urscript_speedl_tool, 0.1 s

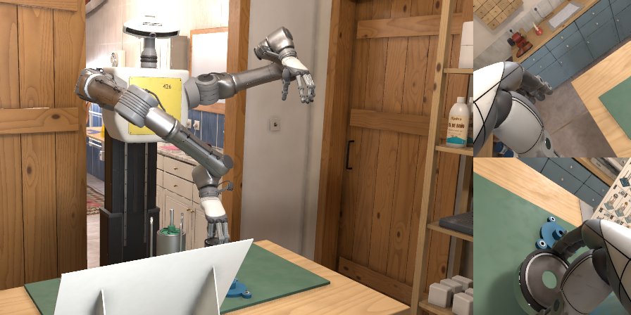R -39 532 1537, -1 100 0, 31 0 -95, 81, tips 11 3 134, 26 100 136, 7 100 135, -11 47 60. L 202 73 1780, 0 100 0, -56 0 83, 104, tips 9 10 133, 25 -112 135, 7 -113 135, -11 -113 131. Base. Camera 626, 1 16 99, 100 -4 0

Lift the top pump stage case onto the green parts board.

speedl(in_tool([0.002, 0.000, 0.077, 0.00, 0.00, 0.00]), a=5) # right
rq_move(92) # right
set_thumb([0.000, 0.000, 0.000]) # right
set_index([0.000, 0.000, 0.000]) # right
set_middle([0.000, 0.000, 0.000]) # right
set_ring([0.000, 0.000, 0.000]) # right
speedl(in_tool([0.000, 0.000, 0.000, 0.00, 0.00, 0.00]), a=5) # left
rq_move(0) # left
set_thumb([0.000, 0.000, 0.000]) # left
set_index([0.000, 0.000, 0.000]) # left
set_middle([0.000, 0.000, 0.000]) # left
set_ring([0.000, 0.000, 0.000]) # left
set_base([0.000, 0.000, 0.00])
